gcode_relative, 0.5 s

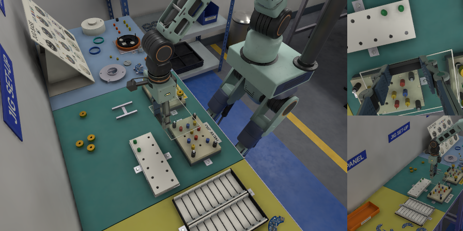R 502 54 123, 1 0 -100, 0 -100 0, 53. Base. Camera 724 527 756, -32 -56 -77, -87 49 0

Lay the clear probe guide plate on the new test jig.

G91 G1 X-38.8 Y63.3 Z-15.7 A0.0 B0.0 C-2.2 S42.9
